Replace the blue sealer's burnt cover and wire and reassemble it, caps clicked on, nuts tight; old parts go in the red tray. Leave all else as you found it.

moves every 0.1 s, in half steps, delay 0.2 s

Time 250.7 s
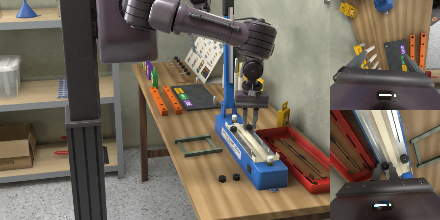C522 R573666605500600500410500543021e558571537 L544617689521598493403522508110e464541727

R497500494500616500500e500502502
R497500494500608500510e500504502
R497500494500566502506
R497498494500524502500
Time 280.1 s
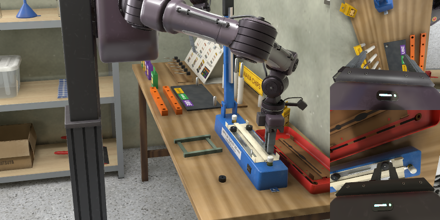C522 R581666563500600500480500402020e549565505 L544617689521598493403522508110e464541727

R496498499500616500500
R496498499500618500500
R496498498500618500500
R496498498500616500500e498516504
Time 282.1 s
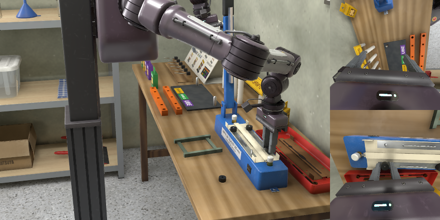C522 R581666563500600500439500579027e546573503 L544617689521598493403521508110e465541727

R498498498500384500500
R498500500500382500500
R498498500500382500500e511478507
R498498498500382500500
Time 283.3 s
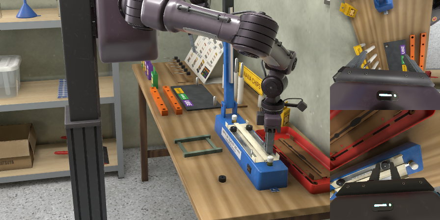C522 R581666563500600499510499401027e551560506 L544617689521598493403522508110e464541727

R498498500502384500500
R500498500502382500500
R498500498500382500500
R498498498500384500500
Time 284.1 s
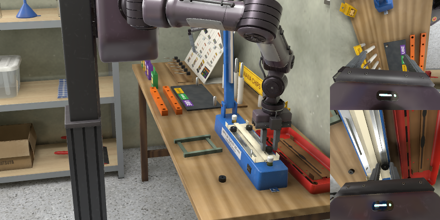C522 R581666563500600500591500541027e553553510 L544617689521598493403522508110e465540727

hold
R498498500500496500500
hold
hold
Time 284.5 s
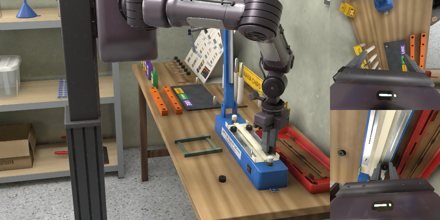C522 R581666563500600500581500559021e554552510 L544617689521598493403522508110e464540727

R498498498500510500500
R498498498500550500500
R498498498500594500500
R498498498500614500500
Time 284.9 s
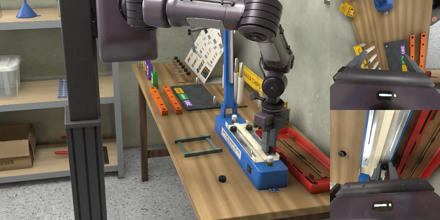C522 R581666563500600500589500545021e553553510 L544617689521598493403522508110e464540727

R498498498500616500500
R496498498500616500500
R496498498500618500500
R496498498500618500500
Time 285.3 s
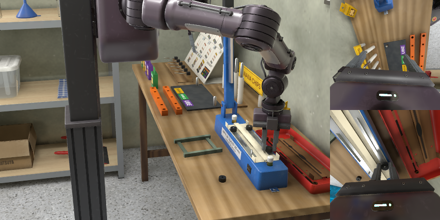C522 R581666563500600500591500459021e551559507 L544617689521598493403521508110e464540727

R496498498500618500500
R496498498500616500500e496518499
R496498498500616500500
R496498499500616500500
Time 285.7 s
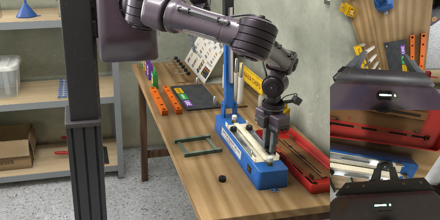C522 R581666563500600500525500403021e550563505 L544617689521598493403522508110e464540727

R496498499500618500500
R496498499500618500500e496516499
R496498499500616500500
R496498499500616500500
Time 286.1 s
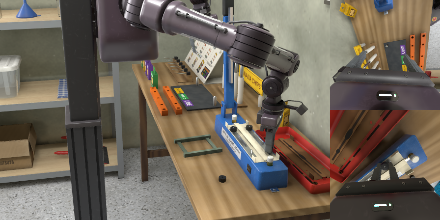C522 R581666563500600500439500421021e548568504 L544617689521598493403521508110e464540727

R496498499500618500500
R496498499500618500500
R496498499500616500500e496514501
R496498499500616500500
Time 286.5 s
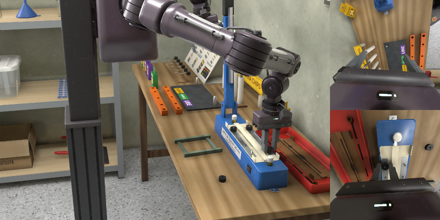C522 R581666563500600500400500509021e546572503 L544617689521598493403522508110e464540727

R498498500500618500500
R498498500500616500500e503500504
R498498500500616500500
R498498500500618500500e500504502
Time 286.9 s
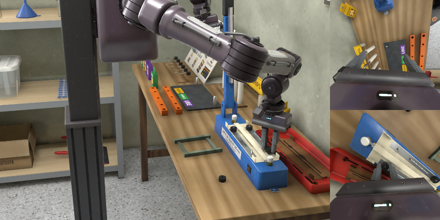C522 R581666563500600500436500577021e545574503 L544617689521598493403522508110e464540727

R498496500500610500510
R498496500500566500506
R498496500500522500500
R498496498500504500500
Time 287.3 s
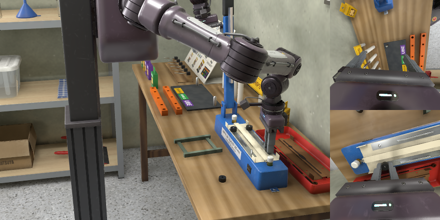C522 R581667563500600500504500600021e544575503 L544617689521598493403521508110e464540727

hold
hold
R498500500
hold
hold
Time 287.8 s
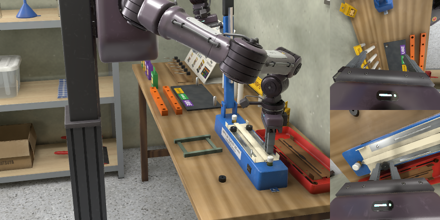C522 R581666563500600500506500600027e544575503 L544617689521598493403522508110e465540727

hold
R498500498500450500500
R498500498500400500500
R498498500500384500500
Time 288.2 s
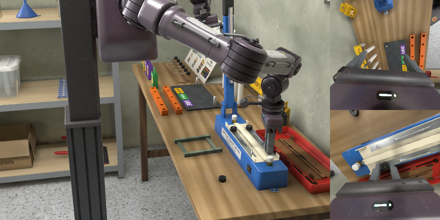C522 R581666563500600500490500599027e545575503 L544617689521598493403522508110e465540727

R498498500500384500500
R498498498500382500500e511478505
R498498500500382500500
R498498500500384500500
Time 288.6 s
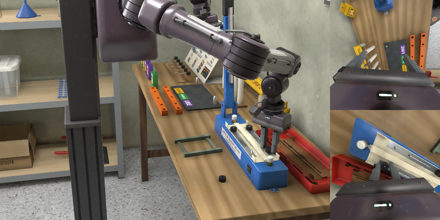C522 R581666563499600500416500554027e546571503 L544617689521598493403522508110e465540727

R498500500502384500500
R498498498502382500500
R499498496500382500500e511476507
R498498498500384498500
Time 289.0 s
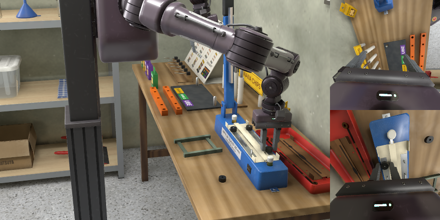C522 R581666563499600500405499468027e548568504 L544617689521598493403522508110e465540727

R500498500500384498500
R498500500500382500500
R498498500500382500500
R498498500500382500500e511478511
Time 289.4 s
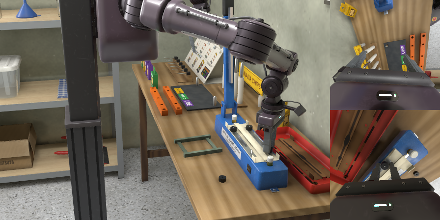C522 R581666563500600500466499406027e550564505 L544617689521598493403522508110e464540727

R498498498500384500500
R498500498500384500500
R498500500500382500500
R498498500502382500500e509474511
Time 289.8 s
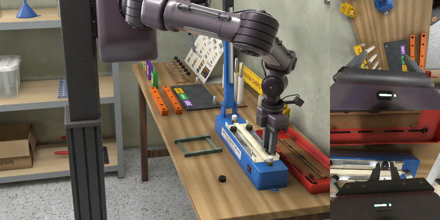C522 R581666563500600499552499415027e551559507 L544617689521598493403522508110e464540727

R498498498502382500500
R498498498500384500500
R498498500500384500500
R500498500500382500500e505492509 Le508496499
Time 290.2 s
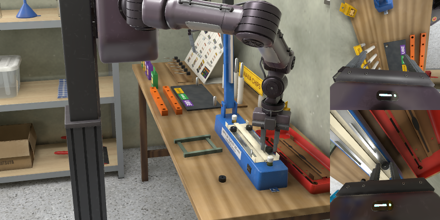C522 R581666563500600500600500499027e553554509 L544617689521598493403522508110e464540727

R498500498500390500473
R498500498500434500500
R498498500502478500500
hold
